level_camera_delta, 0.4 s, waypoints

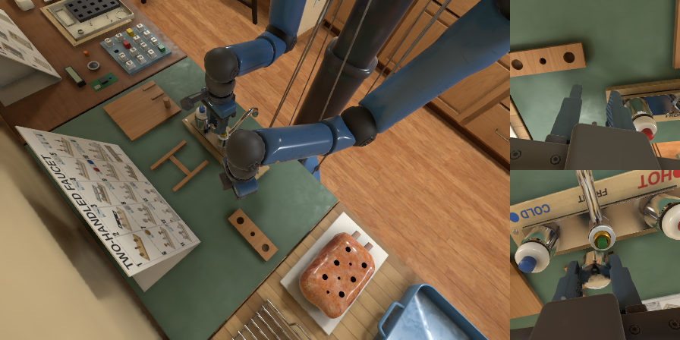R -23 682 446, -4 100 -5, 65 -1 -76, 35. L 41 665 238, 0 100 0, -43 0 90, 32. Base. Camera 1702, 12 91 40, 99 -13 0

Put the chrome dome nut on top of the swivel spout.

R520518499505499496490 L500500500 B500500500
